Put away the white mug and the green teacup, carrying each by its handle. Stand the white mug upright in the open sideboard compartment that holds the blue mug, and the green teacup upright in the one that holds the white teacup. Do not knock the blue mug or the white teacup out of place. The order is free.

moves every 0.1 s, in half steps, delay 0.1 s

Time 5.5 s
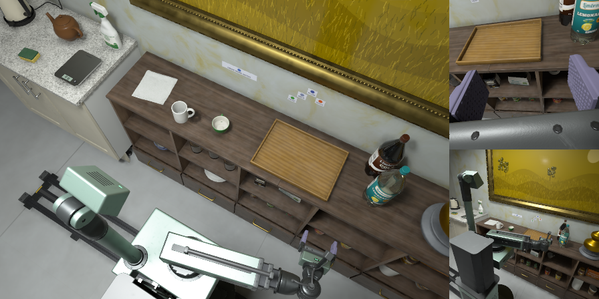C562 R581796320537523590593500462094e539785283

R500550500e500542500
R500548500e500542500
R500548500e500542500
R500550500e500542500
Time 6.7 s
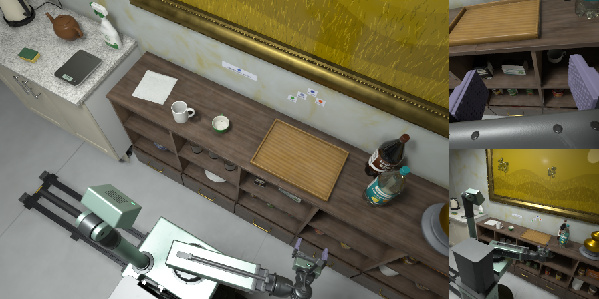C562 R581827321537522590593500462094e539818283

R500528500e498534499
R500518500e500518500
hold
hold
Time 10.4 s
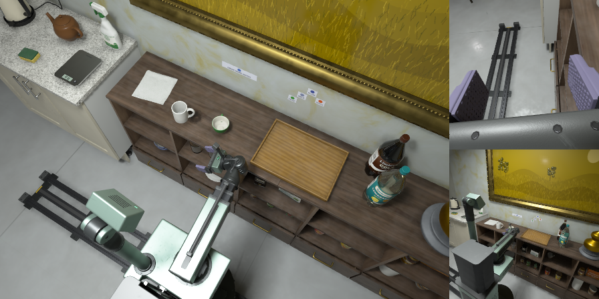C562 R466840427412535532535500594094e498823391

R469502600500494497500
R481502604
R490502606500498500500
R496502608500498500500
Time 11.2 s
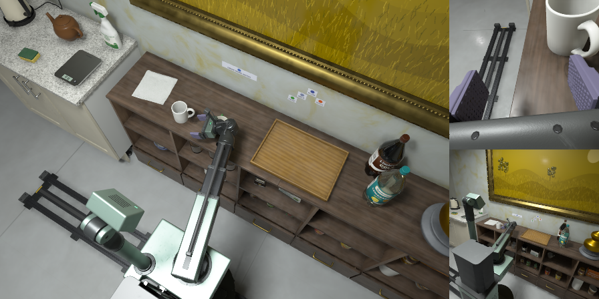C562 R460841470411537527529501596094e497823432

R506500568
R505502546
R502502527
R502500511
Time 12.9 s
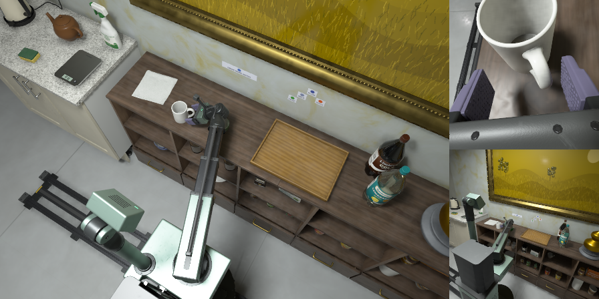C562 R452850489421555527532500595079e486823452

R496506502
R496504502500498497500
hold
hold
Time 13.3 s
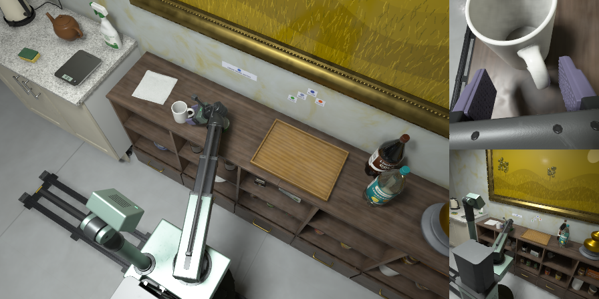C562 R452852490424560524531500595074e485822453

R500500500500500500460
R500500500500500500460
R500500500502500501460
R500500500502500501460
R500500500500500500460
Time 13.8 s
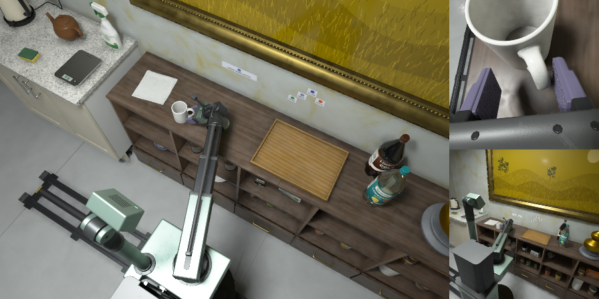C562 R452852490423559525530500595048e485823453

R500500500498500499460
hold
R500500500500500500500
R500498500
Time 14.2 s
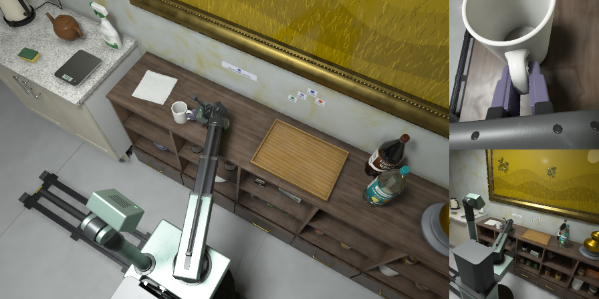C562 R452852490424560524530500595014e485823453

R501494498501500506500
R504486498503500510500
R506476499505500514500
R507472498507502518500
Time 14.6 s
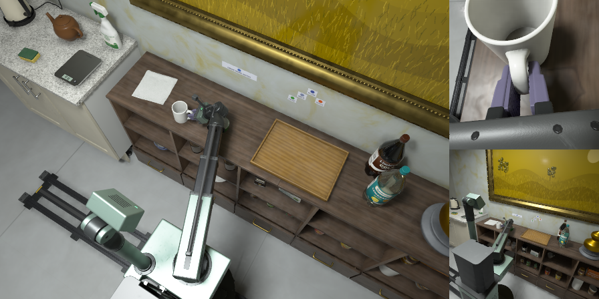C562 R452851490422557525530500595014e486823453

R507474498505502516500
R506480499503500512500
R503488500
hold
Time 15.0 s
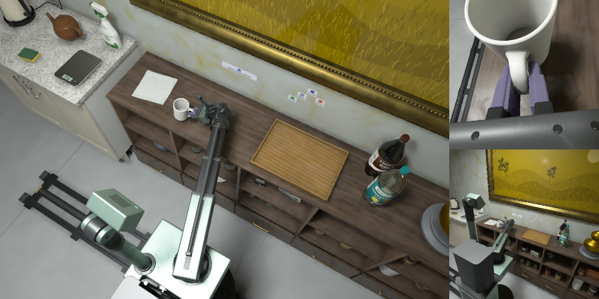C562 R453846489416547527531500595014e490823452

R498496499500500503500
R500498500
hold
R498498499
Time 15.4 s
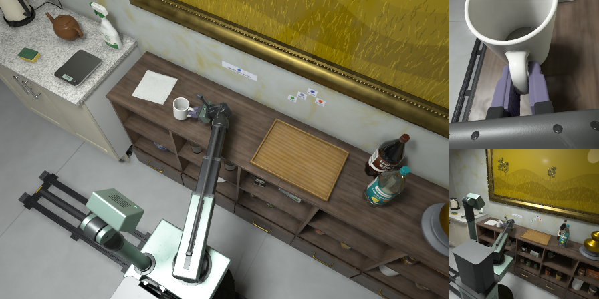C562 R453845489416547527531501595014e490823452

R485498494502500501500
R470498487
R450498470502502501500
R441498448502504501500
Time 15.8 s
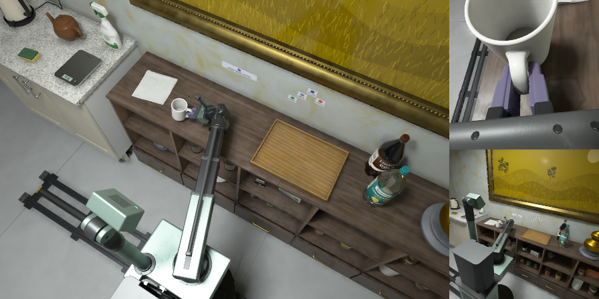C562 R450845488416547527531500595014e487823450

R460496424500506503500
R489496409500510503500
R514496402500512503500
R528498403500512503500
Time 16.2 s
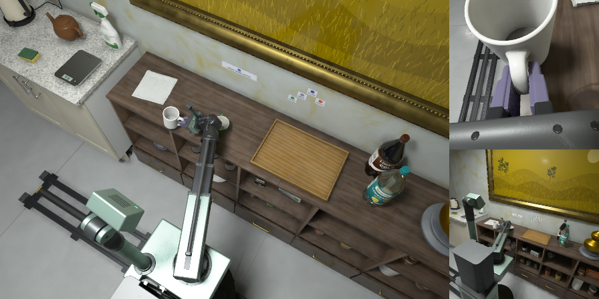C562 R442845470418546533537500593014e479823426

R539498406502512501500
R542498409500512500500
R543498410499512502500
R542498414499510502500
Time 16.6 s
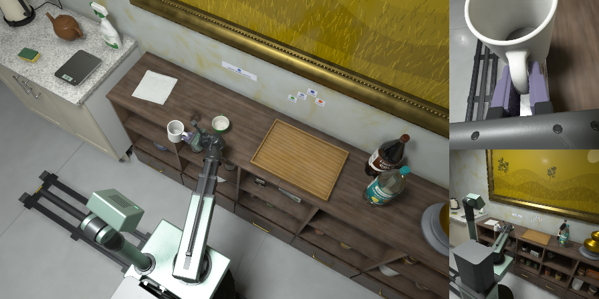C562 R449845451421546540545500589014e483823407

R537498428500510500500
R530498445500508500500
R521498463502504501500
R513498480502502501500
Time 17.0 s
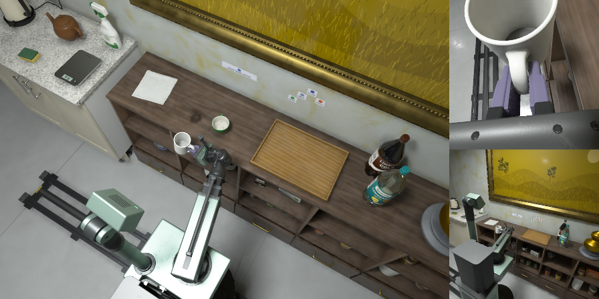C562 R457845435424546546552500585014e487823389

R506500492
hold
R500498500
hold
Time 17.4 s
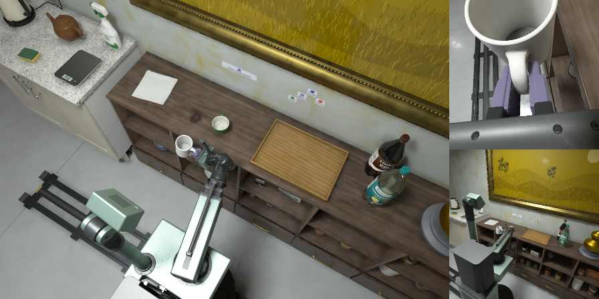C562 R459845432425546547553500585014e488823385

hold
B500504500
B500512500
B500521500
B500530500
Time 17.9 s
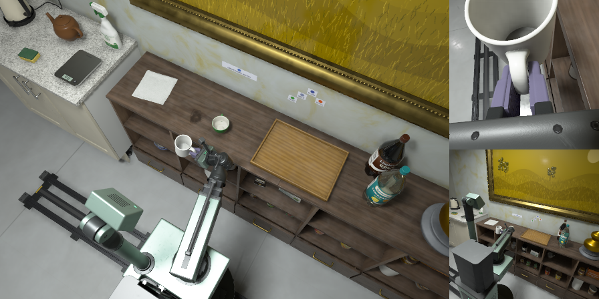C562 R457845433424546547553500585014e486823387

B500537500
B500544500
B500551500
B500556499
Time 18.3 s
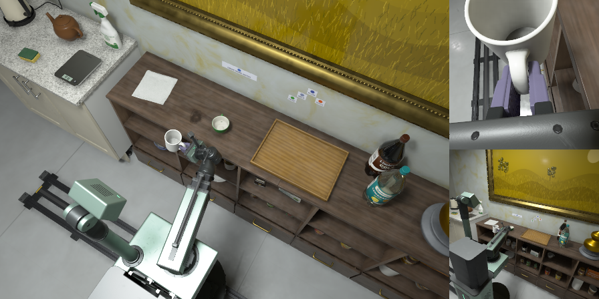C562 R443845441424546547553500585014e472823395

B500560499
B500564500
B500566500
B500568500
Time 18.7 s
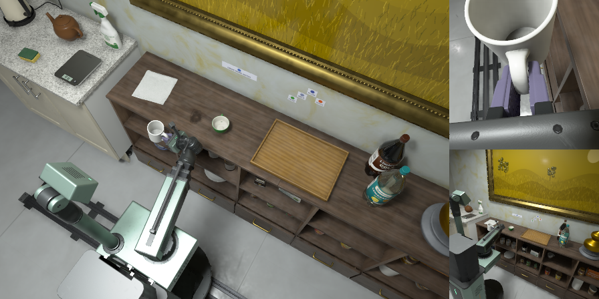C562 R417845457425546547553500585014e443823412

B500568500
B500568500
B500565500
B499562499
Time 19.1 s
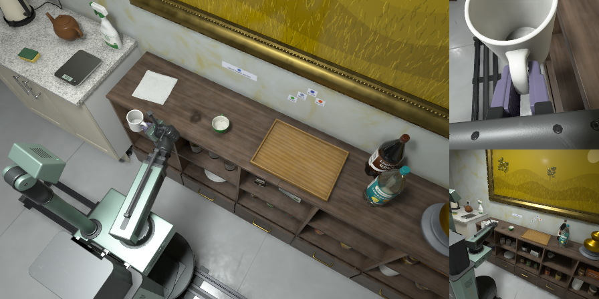C562 R394845470425546547553500585014e423823423

B499559499
B501555500
B500548500
B499541500
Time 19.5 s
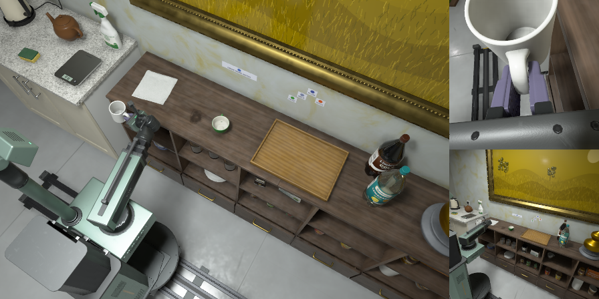C562 R371845484425546547553500585014e400823437

B500534500
B500527500
B500519500
B500510500
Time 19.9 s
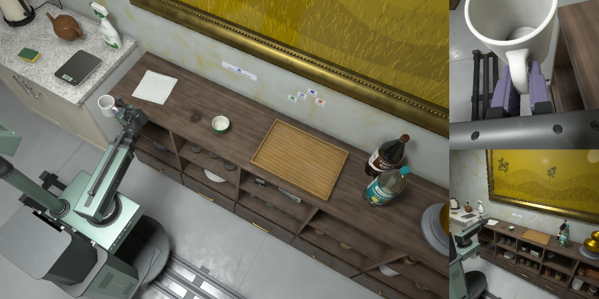C562 R357845491425546547553500585014e386823445

hold
hold
hold
hold
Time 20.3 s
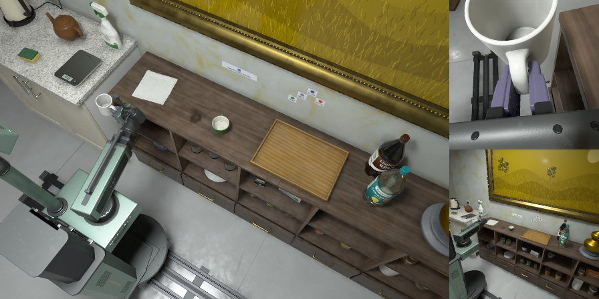C562 R355845493425546547553500585014e384823446

hold
R500500500
R500506500
R500514500e500514500
R500522500e500522500
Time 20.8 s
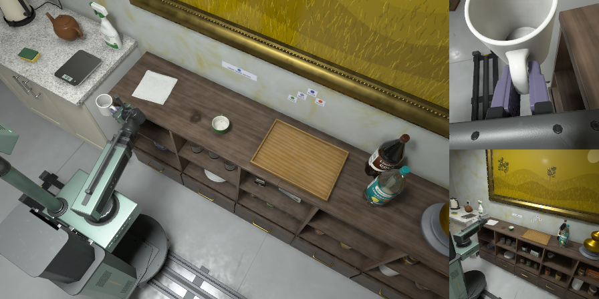C562 R355846493425546547553500585014e384823446

R500530500e500530500
R501538498e500538500
R501544498e500542500
R500550500e499544502
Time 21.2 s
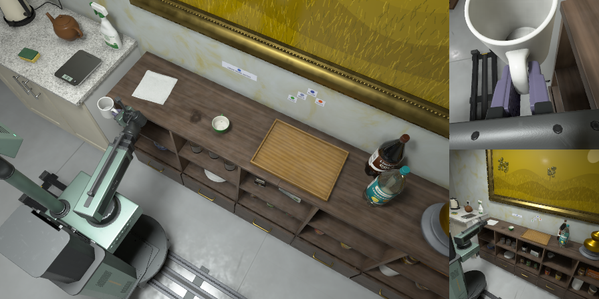C562 R355853493425546547553500585014e384830446

R500554500e498542503
R500552500e499542502
R500550500e500542500
R500548500e500542500
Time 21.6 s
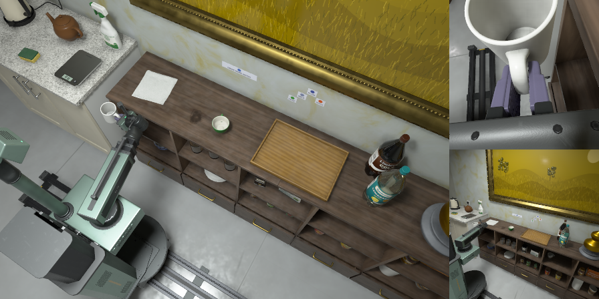C562 R355865493425548547553500585014e384843446

R500546500e500542500
R501546498e500542500
R501548498e500542500
R500548500e500542500
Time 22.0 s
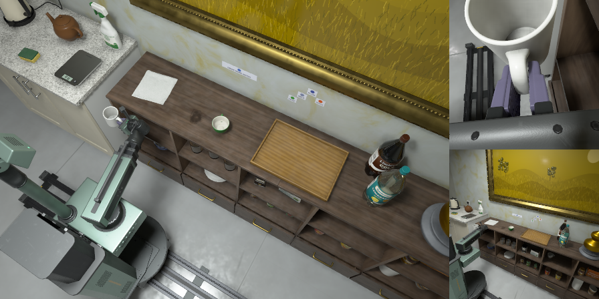C562 R355875492425547547553500585014e384853446

R500548500e500542500
R500548500e500542500
R500548500e500542500
R500548500e500542500
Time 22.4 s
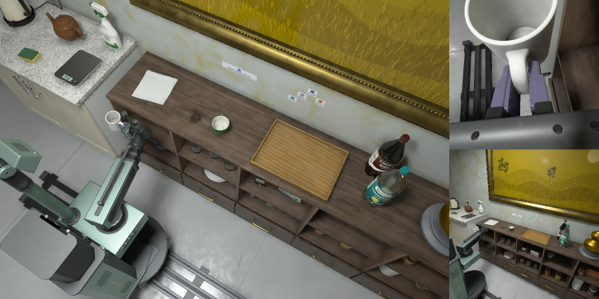C562 R355884493425548547553500585014e384860446

R500546500e500542500
R500548500e500542500
R501548498e500542500
R501548498e500542500
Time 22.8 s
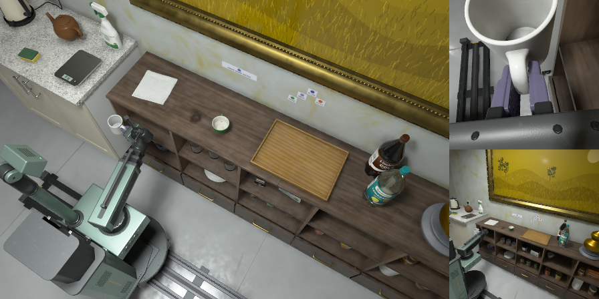C562 R355894493425547547553500585014e384870446

R500548500e500542500
R500550500e499542502
R500548500e500542500
R500548500e500542500
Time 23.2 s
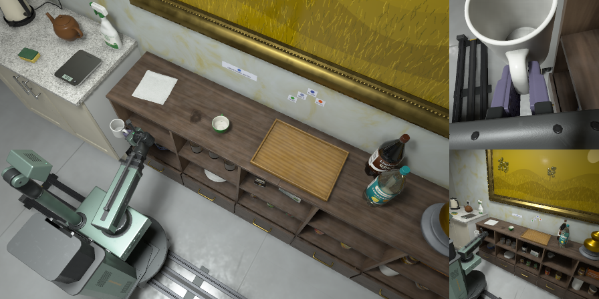C562 R355904493425548547553500585014e384880446

R500548500e500542500
R500544500e501542498
R500536500e502542497
R501526498e502534497
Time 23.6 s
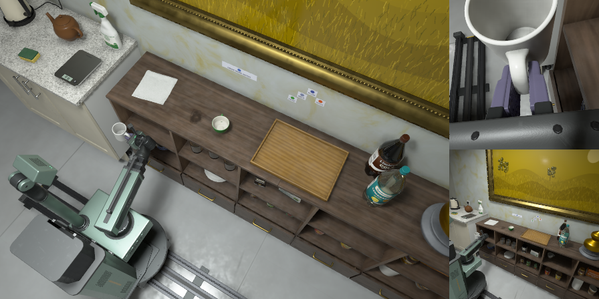C562 R355914493425547547553500585014e384893446

R501516498e501518498
R500506500
hold
hold
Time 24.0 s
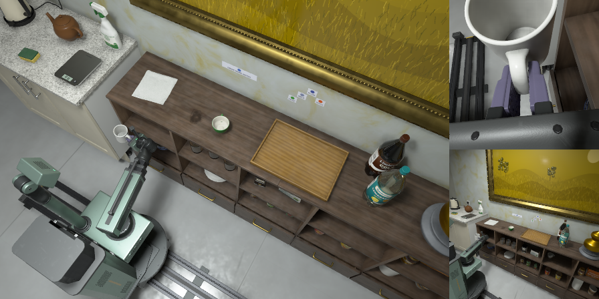C562 R355918493425546547553500585014e384895446

hold
R508498513502504501500
R515498529500512503500
R530498553500520503500
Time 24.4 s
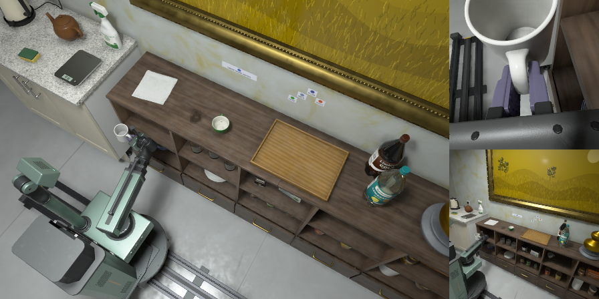C562 R356918495426546549555500583014e385895446

R542498574502528501500
R546498585502532501500
R549498587502534501500
R549500587500534500500
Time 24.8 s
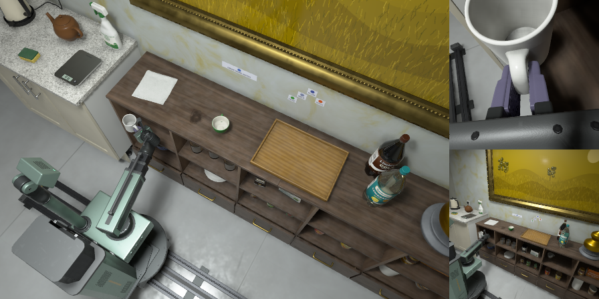C562 R365918511438546564572500570014e387895455

R547504581498532499500
R537514563494526495500
R527522543487518490500
R516522522487510490500
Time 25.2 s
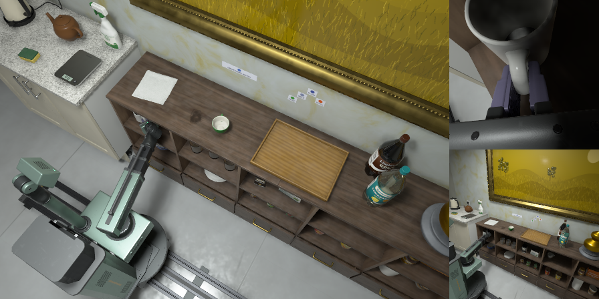C562 R375920527455551573585500552014e389895466

R508518509489504494500
R503512502492502497500
R500506500497500498500
R498502499
